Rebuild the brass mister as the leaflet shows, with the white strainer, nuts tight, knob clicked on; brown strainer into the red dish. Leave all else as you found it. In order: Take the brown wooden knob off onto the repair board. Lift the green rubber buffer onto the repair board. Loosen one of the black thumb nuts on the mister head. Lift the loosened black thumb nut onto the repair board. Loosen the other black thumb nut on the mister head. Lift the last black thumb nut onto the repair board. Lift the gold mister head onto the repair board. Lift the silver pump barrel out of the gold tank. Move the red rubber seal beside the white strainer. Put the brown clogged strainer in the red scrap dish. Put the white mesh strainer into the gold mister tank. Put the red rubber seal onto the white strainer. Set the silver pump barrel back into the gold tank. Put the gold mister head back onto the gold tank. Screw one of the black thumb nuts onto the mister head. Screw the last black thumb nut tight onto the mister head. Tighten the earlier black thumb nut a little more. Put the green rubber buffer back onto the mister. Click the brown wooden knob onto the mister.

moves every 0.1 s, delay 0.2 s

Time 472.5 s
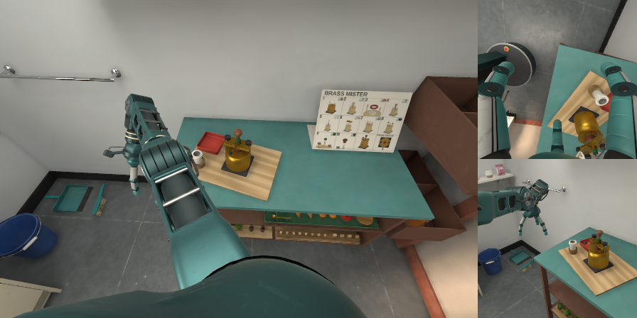C552 R423650357500600500535500594148t500416653i573542653m427542653e462585317

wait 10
R500497500e500497500
R500491500e500491500
R500482500e500485500
R500475500e500481500
R500474499e500478500
R501476499e500477500
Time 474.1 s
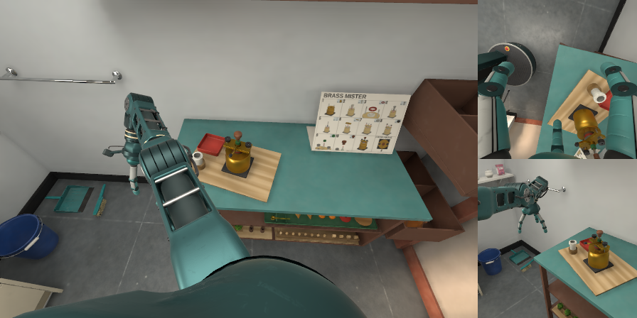C552 R423649357500600500535500594148t500416653i573542653m427542653e462586317

R501477499e500476500
R501480500e500480499
R500486500e500480500
Re500488500
hold
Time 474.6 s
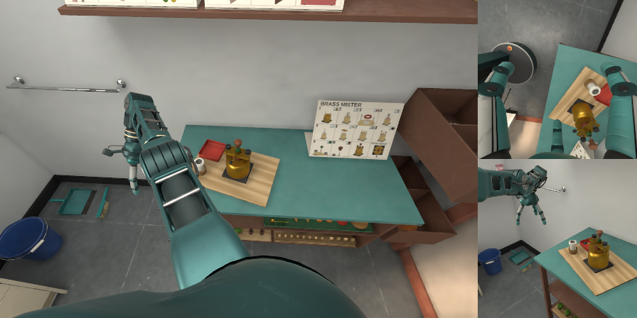C552 R423649357500600500535500594148t500416653i573542653m427542653e462587317

hold
hold
hold
B501500502
B505500510
B511500523
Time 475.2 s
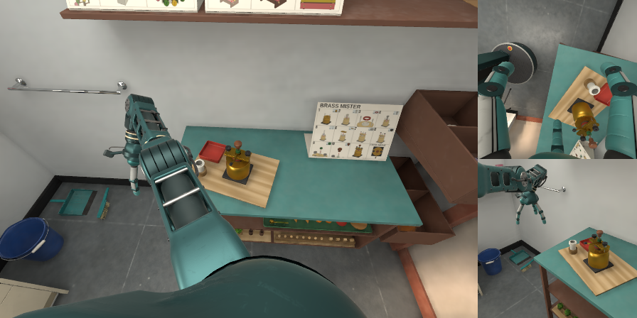C552 R423650357500600500535500594148t500416653i573542653m427542653e462585317

B518501539
R499501502 B524501552
B529502563
R499500501 B533502570
B535502575
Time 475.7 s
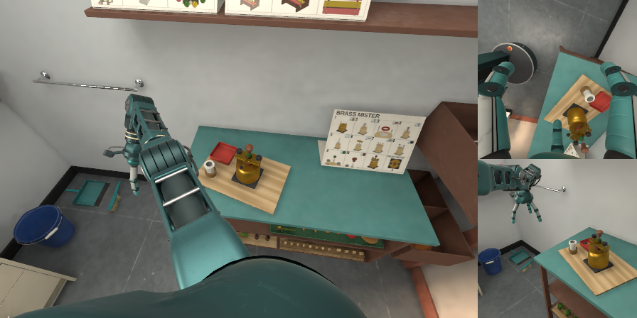C552 R423650357500600500535500594148t500416653i573542653m427542653e462585318

R499500499 B536502575
B535502574
B533502569
B528502561
R500500500 B523501549
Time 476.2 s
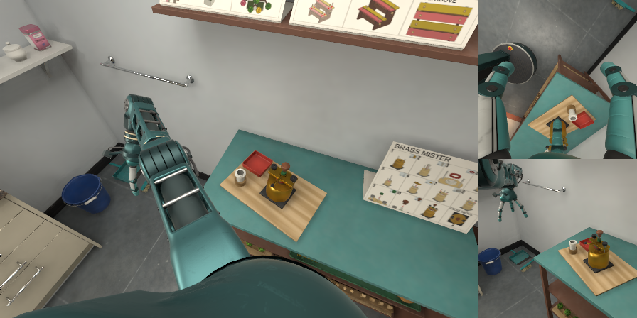C552 R422650357500600500535500594148t500416653i573542653m427542653e462585317

B517501535
B510501521
R502498499
hold
hold
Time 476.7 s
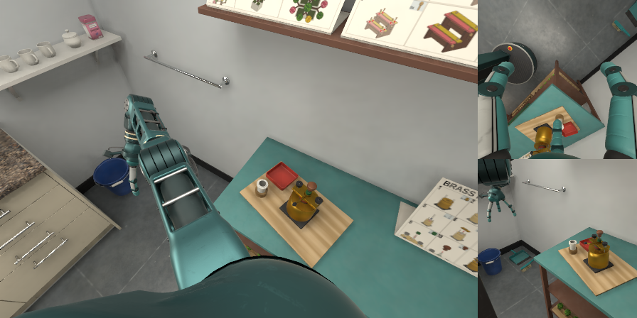C552 R422650356500600500535500594148t500416653i573542653m427542653e462585316

hold
R500501501
hold
hold
hold
